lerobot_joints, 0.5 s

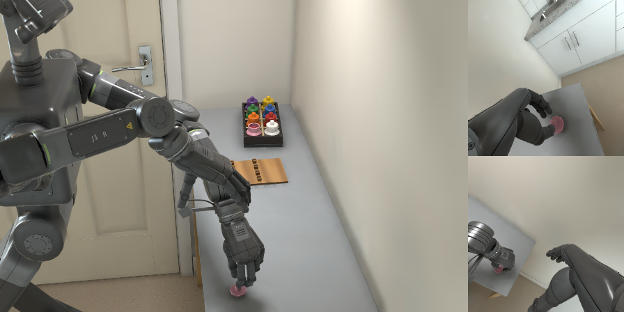R joints 3 119 15 124 99 -58 44, 383 -328 339, 0 0 -100, 100 0 0, 96, tips 15 -12 123, 21 106 124, 4 106 125, -13 107 122, -28 104 102. L joints 67 -9 -83 67 58 -54 12, 440 -236 50, 0 0 -100, -43 90 0, 19, tips 15 -30 125, 24 -63 125, 6 -64 125, -10 -40 66, -22 -39 60. Torso joints 345. Base. Camera 360 -1267 1030, 6 84 -53, 100 -7 -1
{"right_j1.pos": 3.3, "right_j2.pos": 119.0, "right_j3.pos": 14.8, "right_j4.pos": 124.3, "right_j5.pos": 98.6, "right_j6.pos": -58.4, "right_j7.pos": 44.3, "right_grip.pos": 100, "right_thumb_x.pos": 14.9, "right_thumb_y.pos": -12.0, "right_thumb_z.pos": 123.1, "right_index_x.pos": 21.1, "right_index_y.pos": 105.6, "right_index_z.pos": 124.2, "right_middle_x.pos": 3.9, "right_middle_y.pos": 106.3, "right_middle_z.pos": 125.3, "right_ring_x.pos": -12.5, "right_ring_y.pos": 106.7, "right_ring_z.pos": 121.6, "right_little_x.pos": -28.2, "right_little_y.pos": 104.3, "right_little_z.pos": 102.2, "left_j1.pos": 67.5, "left_j2.pos": -8.5, "left_j3.pos": -83.0, "left_j4.pos": 67.4, "left_j5.pos": 57.7, "left_j6.pos": -53.8, "left_j7.pos": 12.1, "left_grip.pos": 19, "left_thumb_x.pos": 15.3, "left_thumb_y.pos": -29.8, "left_thumb_z.pos": 124.5, "left_index_x.pos": 24.3, "left_index_y.pos": -63.3, "left_index_z.pos": 124.9, "left_middle_x.pos": 6.3, "left_middle_y.pos": -63.7, "left_middle_z.pos": 125.0, "left_ring_x.pos": -9.9, "left_ring_y.pos": -39.9, "left_ring_z.pos": 66.0, "left_little_x.pos": -21.5, "left_little_y.pos": -38.6, "left_little_z.pos": 59.8, "t1.pos": 344.5, "forward.pos": 0.0, "left.pos": 0.0, "turn_left.pos": 0.0}

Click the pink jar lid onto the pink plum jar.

{"right_j1.pos": 3.1, "right_j2.pos": 119.0, "right_j3.pos": 14.6, "right_j4.pos": 124.4, "right_j5.pos": 98.3, "right_j6.pos": -58.2, "right_j7.pos": 44.5, "right_grip.pos": 100, "right_thumb_x.pos": 14.9, "right_thumb_y.pos": -12.0, "right_thumb_z.pos": 123.1, "right_index_x.pos": 21.1, "right_index_y.pos": 105.6, "right_index_z.pos": 124.3, "right_middle_x.pos": 3.9, "right_middle_y.pos": 106.3, "right_middle_z.pos": 125.3, "right_ring_x.pos": -12.6, "right_ring_y.pos": 106.7, "right_ring_z.pos": 121.6, "right_little_x.pos": -28.2, "right_little_y.pos": 104.3, "right_little_z.pos": 102.2, "left_j1.pos": 67.5, "left_j2.pos": -8.2, "left_j3.pos": -84.7, "left_j4.pos": 67.1, "left_j5.pos": 58.3, "left_j6.pos": -52.2, "left_j7.pos": 12.5, "left_grip.pos": 19, "left_thumb_x.pos": 15.4, "left_thumb_y.pos": -29.8, "left_thumb_z.pos": 124.5, "left_index_x.pos": 24.3, "left_index_y.pos": -63.3, "left_index_z.pos": 124.9, "left_middle_x.pos": 6.3, "left_middle_y.pos": -63.1, "left_middle_z.pos": 125.0, "left_ring_x.pos": -10.0, "left_ring_y.pos": -40.2, "left_ring_z.pos": 65.4, "left_little_x.pos": -21.3, "left_little_y.pos": -38.6, "left_little_z.pos": 59.8, "t1.pos": 346.1, "forward.pos": 0.0, "left.pos": -0.1, "turn_left.pos": 0.0}
